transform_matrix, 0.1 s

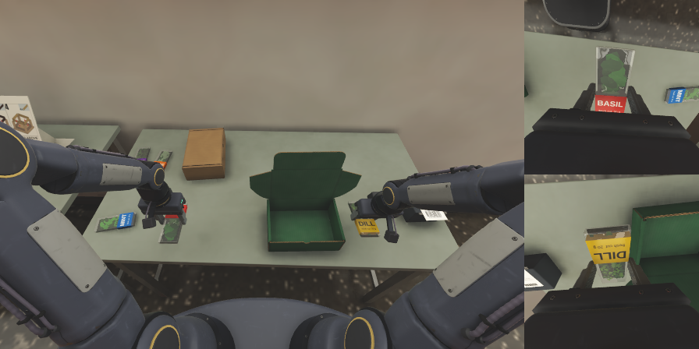R 418 -328 936, 27 0 -96, -1 100 0, 58. L 400 280 944, 0 0 -100, 0 100 0, 58. Base. Head 0 50. Camera 50 -1 1587, 64 0 -77, 0 -100 0
right matrix: -0.962 -0.013 0.274 0.418 -0.013 1.000 0.004 -0.328 -0.274 0.001 -0.962 0.936; gripper: 0.058
left matrix: -1.000 0.003 0.002 0.400 0.003 1.000 -0.002 0.280 -0.002 -0.002 -1.000 0.944; gripper: 0.058
base: 0.000 0.000 0.000
head: 0.001 0.872

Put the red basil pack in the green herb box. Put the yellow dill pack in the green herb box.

right matrix: -0.941 -0.016 0.339 0.421 -0.015 1.000 0.005 -0.293 -0.339 0.000 -0.941 0.933; gripper: 0.056
left matrix: -1.000 0.003 0.002 0.400 0.003 1.000 -0.004 0.280 -0.002 -0.004 -1.000 0.944; gripper: 0.056
